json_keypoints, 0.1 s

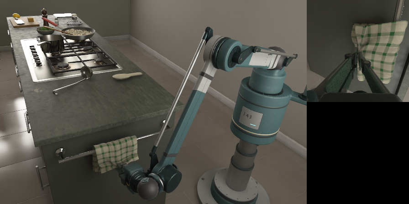R 876 -332 722, -31 -85 -42, -15 -39 91, 3. Camera 1497 361 1641, -67 -55 -50, -66 75 5
{"arm": {"points": [912.5, -229.3, 772.8, 877.2, -327.1, 711.8, 873.9, -336.2, 732.8]}}

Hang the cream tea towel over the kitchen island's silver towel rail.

{"arm": {"points": [912.5, -229.3, 772.7, 880.1, -319.2, 693.5, 870.9, -344.2, 751.0]}}
